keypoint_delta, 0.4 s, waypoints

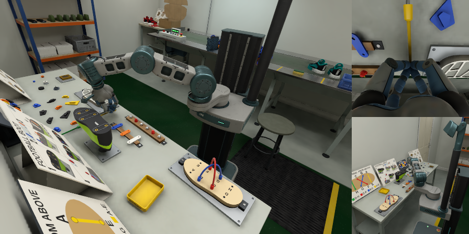R -319 565 866, 19 95 23, -9 -22 97, 5, tips 0 -13 158, 13 0 158, 0 11 157, -10 0 158. Base. Camera 609, 4 57 82, 100 -7 0

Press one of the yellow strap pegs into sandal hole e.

R570465482492501501491504490t500506497i491500495m500493497r508500496
